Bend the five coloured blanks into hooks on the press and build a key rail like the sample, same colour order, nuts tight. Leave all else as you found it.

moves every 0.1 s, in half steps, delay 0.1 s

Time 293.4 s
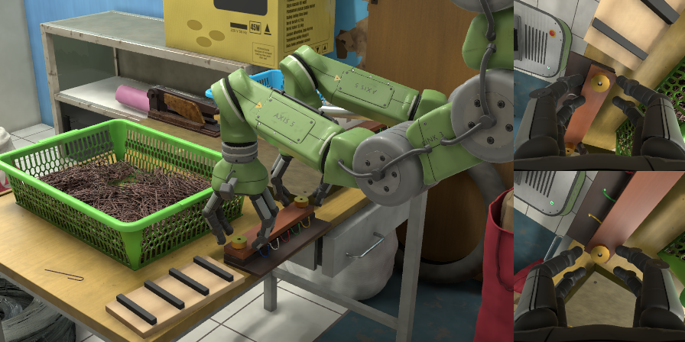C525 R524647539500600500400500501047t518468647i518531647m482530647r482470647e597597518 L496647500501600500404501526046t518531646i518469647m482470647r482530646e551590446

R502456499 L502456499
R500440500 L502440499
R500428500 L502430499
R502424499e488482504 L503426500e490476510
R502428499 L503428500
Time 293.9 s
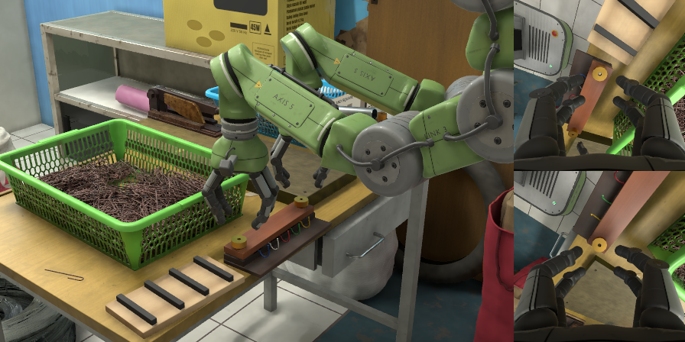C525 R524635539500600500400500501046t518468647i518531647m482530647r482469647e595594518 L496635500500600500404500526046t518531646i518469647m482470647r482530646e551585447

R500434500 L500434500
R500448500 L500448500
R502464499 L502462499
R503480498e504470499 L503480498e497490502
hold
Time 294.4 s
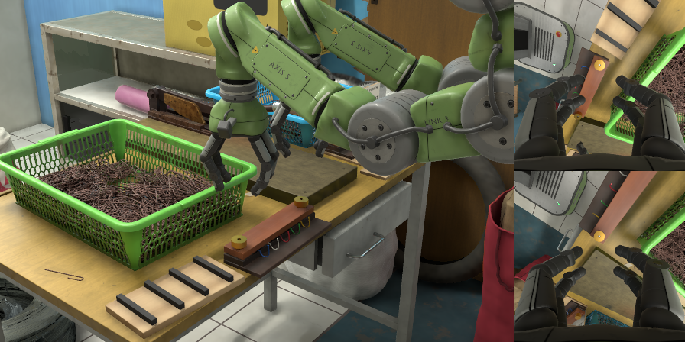C525 R524620539500600500400500501046t518468647i518531647m482530647r482469647e593586519 L496620500500600500404500526046t518531646i518469647m482470647r482530646e549579448

hold
hold
hold
hold
hold
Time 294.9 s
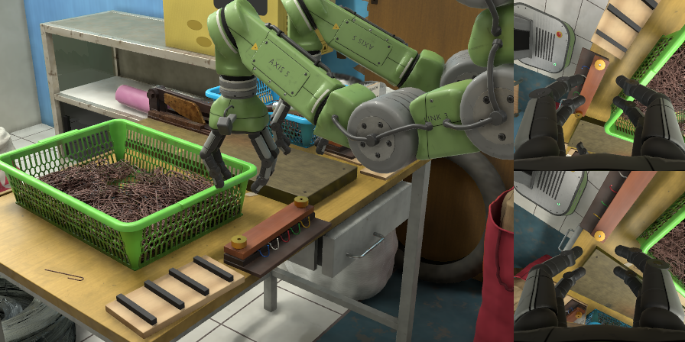C525 R524619538500600500400500501046t518468647i518531647m482530647r482469647e594583519 L496620500501600500404500526046t518531646i518469647m482470647r482530646e549579448

hold
hold
hold
hold
hold
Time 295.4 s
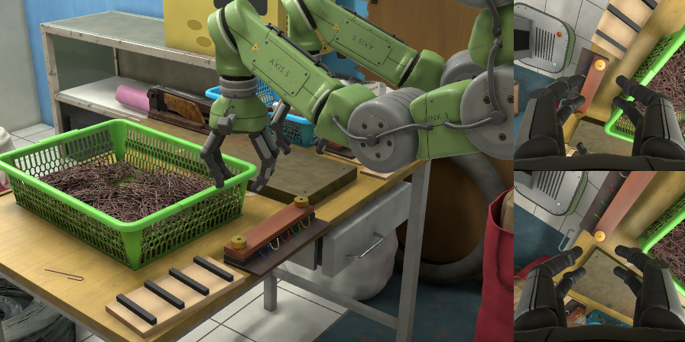C525 R524619538500600500400500501046t518468647i518531647m482530647r482469647e594583519 L496619500501600500404500526046t518531646i518469647m482470647r482530646e549579448

done
